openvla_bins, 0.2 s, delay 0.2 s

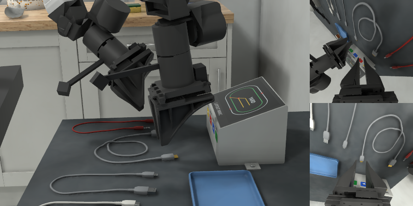R 12 58 793, 17 92 34, -20 -31 93, 27. L -33 2 888, 69 65 -33, -10 53 84, 13. Camera 361, -4 -95 -32

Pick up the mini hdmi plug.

130 138 133 129 129 127 94 128 128 128 128 128 128 44
